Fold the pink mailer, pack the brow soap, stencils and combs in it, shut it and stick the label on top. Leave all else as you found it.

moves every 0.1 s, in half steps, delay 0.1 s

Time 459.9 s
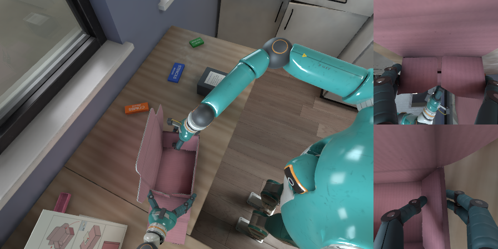C562 R481693337455589507515500599030t500476644i512523646m488523646e566617373 L481696282524554581404500528126t500593633i512426646m488423645e507630182

R500518504505500494500t500507499i500493499m500493499
R500516504504500495500t500507499i500492499m500493499
R500514504504500495500t500507499i500491498m500492499
R501514503504500495500t500507498i500490497m500492498
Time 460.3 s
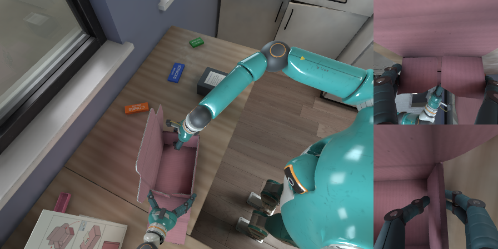C562 R481696339459591510515497599019t500482643i512518645m488518645e564619371 L481696282524554581404500528126t500593633i512426646m488423645e507630182

R499510502t500507498i500490497m500491498
R498508504t500507498i500490497m500491498
R498508504t500506498i500490497m500492498
R498506504t500507498i500490497m500492498
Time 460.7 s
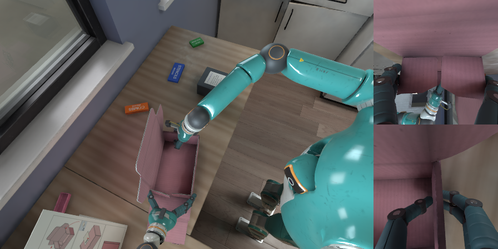C562 R481697340460591511515494599007t500489642i512513644m488512644e564619371 L481696282524554581404500528126t500593633i512426646m488423645e508630182

R499506502496500500500t500507498i500490498m500492498
R499504502493502501500t500508498m500492498
R500504504493502501500t500509497i500489497m500491497
R500506504493500501500t500511496i500488496m500490497
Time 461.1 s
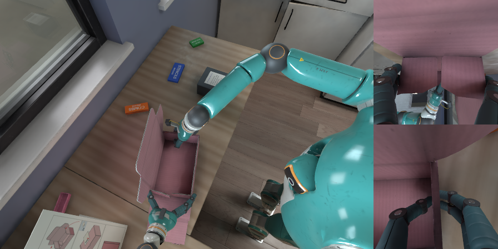C562 R481697340460591509516497599005t500489642i512510644m488511645e565620372 L481696282524554581404500528126t500593633i512426646m488423645e508630182

R499506506491500500500t500513494m500489496
R499506506491500500500t500514494i500488496m500488496
Rt500516493i500487495
R500506504t500517492m500487495
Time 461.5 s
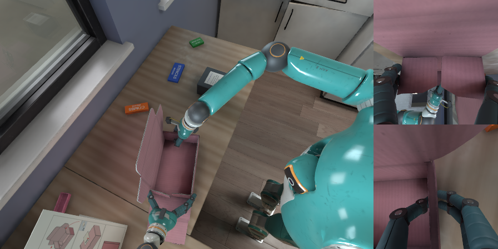C562 R481697341460591503515503599004t500488643i512509644m488510645e566621374 L481696282523554581404500528126t500593633i512426646m488423645e507630182

Rt500518491i500486494
Rt500519491m500486494
R500506504501500503500
R501504503506500516500t500518491e505488509
R503502504514498531500t500514494i500489496m500490496
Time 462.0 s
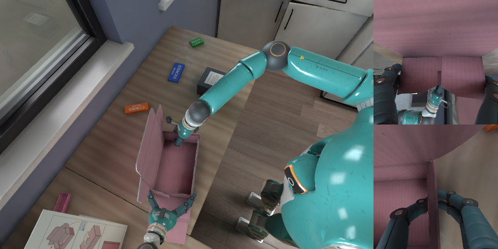C562 R481697341455589505515502599004t500489643i512509645m488509645e567619375 L481696282524554581404500528126t500593633i512426646m488423645e507630182

R504500502518496537500t500511495i500491497m500492497
R503500499517496539500t500509496i500492497m500494498
R504502497510498531500t500507497i500493497m500496499
R504504497503498521500t500503499i500495498m500499500
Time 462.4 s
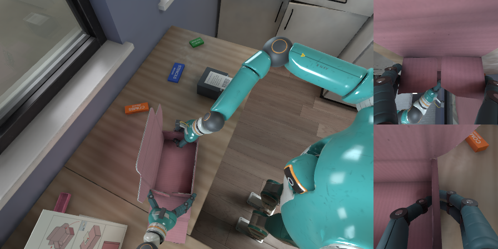C562 R481697341436575513513494599005t500488644i512510646m488509645e568619378 L481696283524554581404500528126t500593633i512426647m488423645e507630182

R501506498501498516500i500496498
R501508498502500514500t500502499m500499500
Rt500503499i500495498
R500510500500500504500i500494497m500498499
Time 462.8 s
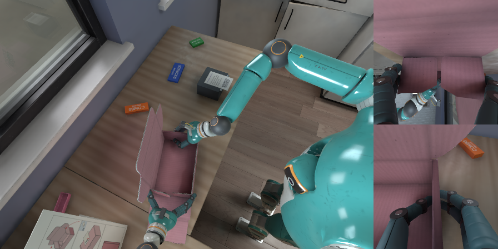C562 R481696341428568514513494599006t500488644i512511646m488511646e570623380 L481695282523554581404500528126t500593633i512426647m488423645e507630182

Rt500505498i500493497m500497499
hold
hold
R500512500501500507500
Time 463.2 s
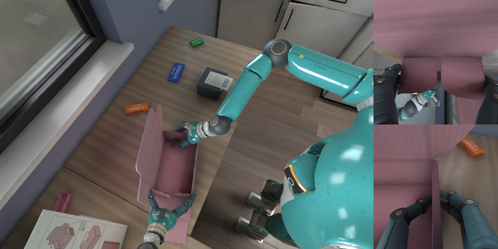C562 R481697341428568513513494599006t500488644i512511646m488511646e570623380 L481696282524554581404500528126t500593633i512426647m488423645e507630182

R500516500501500512500
R498520499500498513500
R497524501499498515500i500494498m500495498
R497526501500500513500
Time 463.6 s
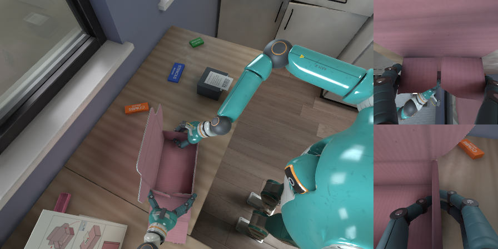C562 R481696341426566512513496599006t500488644i512511646m488511646e571624381 L481696282523554581404500528126t500593633i512426647m488423645e508630182

hold
Ri500494498
hold
hold
R499510502497498496500t500502499i500497499m500497499
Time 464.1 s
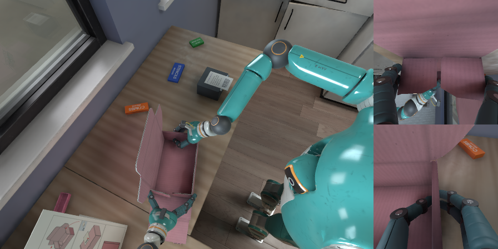C562 R481696340426567512513496599006t500488644i512511646m488511646e571624381 L481696282524554581404500528126t500593633i512426647m488423645e507630182

R497496501491498481500t500501500i500499500m500499500
R496490500493498488500t500499500i500501500m500501500
Rt500497500i500503500m500503500
Rt500496500i500504500m500504500 Lt500500501m500501500
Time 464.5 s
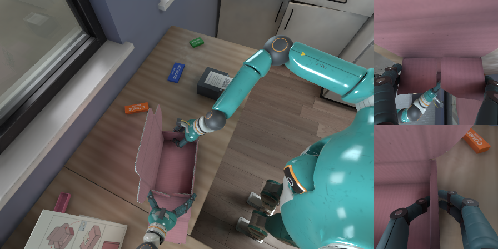C562 R480696340435575508511500599009t500487644i512513647m488512646e570620380 L481696282524554581404500528126t500593633i512426647m488422645e507630182

Rt500493500i500508500m500507500 L500500500t500501500i500499500m500499500
Rt500492501i500508500m500508500 L497502496t500502498i500497499m500497499
R500496500500500496500t500492501i500508500m500507500 L497502496t500503496i500496498m500496498
R504472500499502479500t500494501i500504500e496476494 L499502497t500505495i500495497m500496497
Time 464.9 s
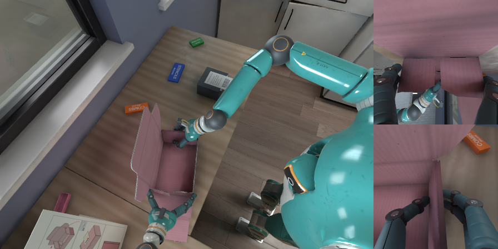C562 R480695340433574508511500599023t500479645i512520647m488519647e570620380 L481695282524554581404500528126t500594633i512425646m488420644e507630182

R511446501498502462500i500501500m500501500e495472491 L497502496t500507494i500481487m500483487
R521426499495500449500t500501499i500497499m500498499e492462483 L496490471500494500500i500481487m500484488
R532414493492500441500t500509497i500493498m500493498e484454468 L495474436500484500500t500501500i500491494m500495496
R534426483486518449500t500515496i500489497m500490497e482460463 L500464420491474500500t500490509i500514509m500514509
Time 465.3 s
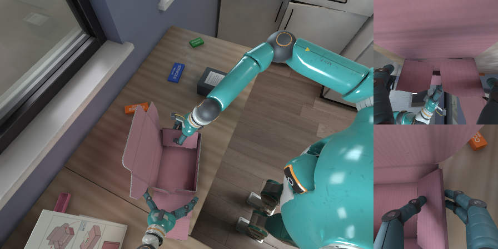C562 R484683341458591506513499599032t500474645i512522647m488523646e569611377 L480694278521554581403500525126t500601627i512408636m488406634e511625177

R532460475481544465500t500518494i500487496m500486496 L507464428478468501500t500489510i500510507m500511507
R526482477482562476500t500497502i500504501m500503501 L511462443469468501500t500487510i500511506m500509506
R524486478483568481500m500507503 L515460454468470503500t500486510i500512505m500512506
R523488475483568483500i500509503 L514468469470490508500t500486509i500513504m500512505
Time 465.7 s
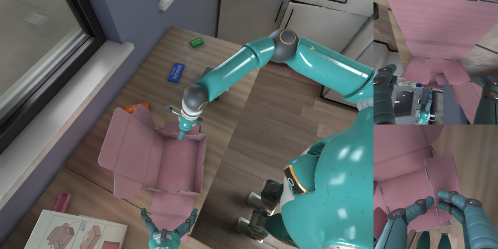C562 R491675336481598502540505592007t500488641i512512644m488513644e566608372 L480686264504565575400501505126t500590636i512419643m488417641e519611170

R525494474484568482500t500498501i500502501m500502501 L511478481471516511500t500487507i500510503m500512504
R523498475484568486500t500502500i500498500m500498500 L507482490470532512500t500488504i500511501m500509502
R523500473488570492500t500508498i500494499m500494498 L505484494470536512500t500491501i500513500m500513500
R524502472490570498500t500500501i500500501m500499500 L509482495470536512500t500493500i500512500m500512500
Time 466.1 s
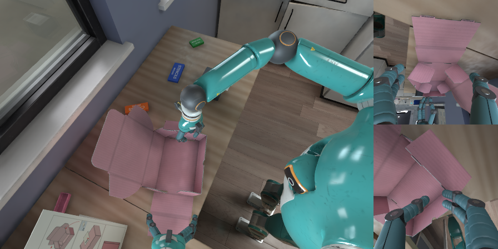C562 R497673330493600496584508554022t500480645i512519646m488519646e565606370 L483680259503582557401493515123t500573646i512434647m488431647e522605170

R524504472491570500500t500499501i500500501 L512482497470536512500t500494500i500512500m500511500
R522516473491572500500 L512482497470536512500t500490500i500512500m500512500
R522532473492572498500t500501500i500498500m500499500 L512482499470536512500t500490500i500512500m500512500
R516548481495550497500t500505500i500494500m500496500 L511482501470534512500t500490500i500512500m500512500
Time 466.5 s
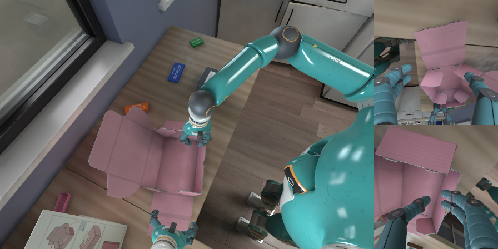C562 R502675324490599494599510504021t500481646i512519647m488518646e566605371 L485677258507593536410490543098t500563646i512449647m488447647e517607174

R507558490498522499500e494520495 L513482501470536512500t500491500i500512500m500512500
R502564496t500505500i500494500m500496500e492526494 L512484503470536512500t500491500i500511500m500512500
R498564499t500505500i500494500m500496500 L509484504470536512500t500491500i500505500m500505500
R500546500t500505500i500494500m500496500 L510480507473536510500t500490500i500504500m500505500e469502538
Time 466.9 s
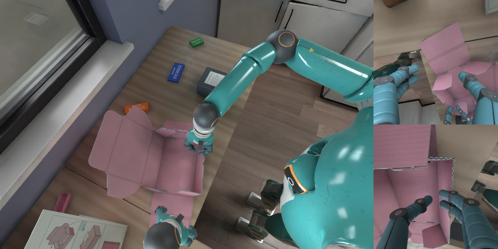C562 R503687321489599495599510487010t500486646i512512647m488514646e565611370 L487673257504599513426494567073t500552646i512463647m488460647e510609181

R500520500t500505500i500494499m500496500 L510474511480540510500t500490500m500504500e475496535
Rt500505500i500494499m500496500 L507466519487542509500t500490500e478496532
Rt500505500i500496500m500496500 L502458529493546506500t500500499i500502500e478498534
Rm500496500 L497454540496548503500t500491499i500509499m500509499e477494540
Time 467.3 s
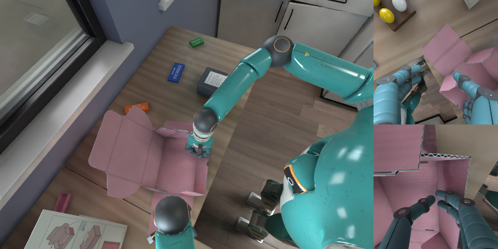C562 R503692321489599495599510488000t500491646i512507647m488510646e564612370 L489667259499600500446499584060t500542646i512465647m488464647e506608186

Rm500496500 L493454543498546504500t500496500i500501500m500501500
Rt500502499i500498499m500499500 L495468531499532502500t500489499i500506499m500506499
Rt500511495i500491496m500493497 L499488513500514500500t500499500i500496500m500496500
Rt500520489i500484492m500486493 Lt500501500
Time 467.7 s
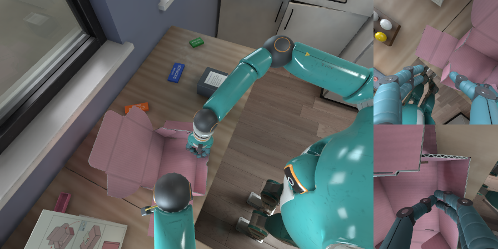C562 R503692322489599495599510488000t500494645i512505647m488506646e565612370 L488658268497600499476500597047t500534645i512469646m488469646e502607195

Rt500529480i500477486m500478487 L501500498500500500500
Rt500518489i500485492m500487493
Rt500510494i500491495m500493496 L500502500
Rt500505497i500495498m500497499
